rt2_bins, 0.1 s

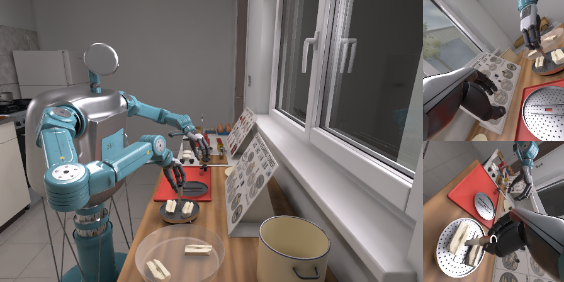R 450 -129 127, 27 -6 -96, 19 98 0, 17, tips 16 30 124, 21 61 125, 4 61 125. L 500 139 151, 30 -31 -90, -62 65 -44, 40, tips 15 -20 124, 21 -74 125, 4 -75 125. Base. Camera 659 -997 573, -9 95 -29, 100 10 1

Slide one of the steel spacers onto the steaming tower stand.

0 128 128 120 128 128 128 251 128 128 128 128 128 128 128 128 128 128 128 128 128 128 128 150 128 128 128 128 128 128 128 128 128 128 128 128
